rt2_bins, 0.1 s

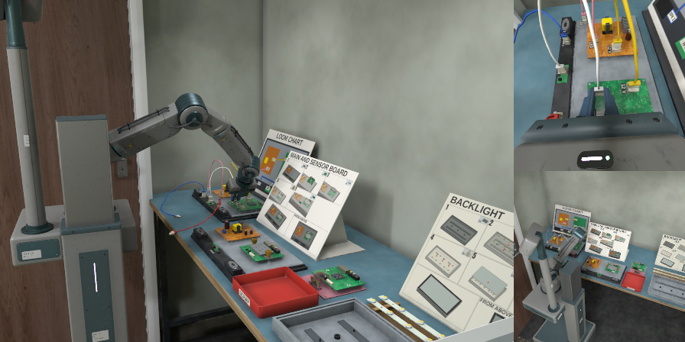R 250 -561 874, 68 7 -73, 10 -100 0, 16. Base. Camera -1560 -15 1431, 92 -32 -23, -33 -94 0

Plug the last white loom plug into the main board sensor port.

0 128 128 130 128 128 128 255 128 128 128
